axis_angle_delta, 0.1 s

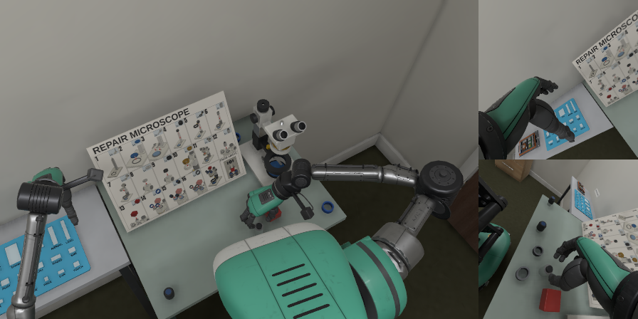R 380 -142 80, 0 0 -100, 21 98 0, 35, tips 15 22 124, 23 72 125, 6 72 125, -10 40 66, -22 39 60. L 540 296 341, 0 0 -100, -100 0 0, 96, tips 15 12 123, 21 -106 124, 4 -106 125, -13 -107 122, -28 -104 102. Base. Camera -44 184 1229, 47 -27 -84, -48 -88 2

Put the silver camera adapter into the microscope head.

right position: 0.0 0.0 -0.7; gripper: 3.5; thumb: 0.0 0.0 0.0; index: 0.0 0.0 0.0; middle: 0.0 0.0 0.0; ring: 0.0 0.0 0.0; little: 0.0 0.0 -0.1
left position: 0.0 0.0 0.0
base: 0.0 0.0 0.0
